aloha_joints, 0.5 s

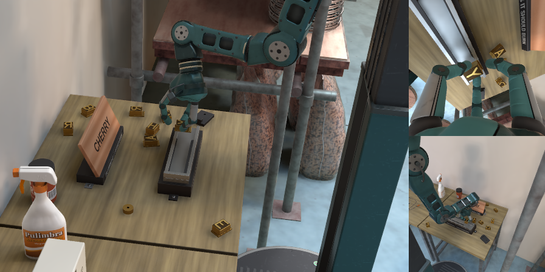R joints 18 5 84 26 -112 38, 392 -46 850, 18 -1 -98, 59 -80 11, 31, tips 0 -21 153, 24 14 153, -20 11 154. Torso joints 825. Camera 227 1406 1791, 5 -83 -56, -99 -11 6
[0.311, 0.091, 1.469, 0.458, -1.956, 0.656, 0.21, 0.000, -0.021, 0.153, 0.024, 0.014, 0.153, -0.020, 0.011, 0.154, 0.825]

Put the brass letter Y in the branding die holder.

[0.346, 0.122, 1.361, 0.491, -1.910, 0.719, 0.11, 0.000, -0.008, 0.147, 0.025, 0.015, 0.153, -0.002, 0.002, 0.145, 0.826]
